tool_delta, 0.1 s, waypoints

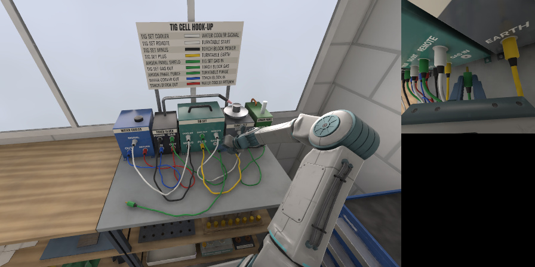R 100 592 657, -60 68 42, 78 62 10, 17. Base. Head -11 37. Camera 653, 0 60 80, 100 0 0

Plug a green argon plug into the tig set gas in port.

R504500506500500500483 B500500500 E503502
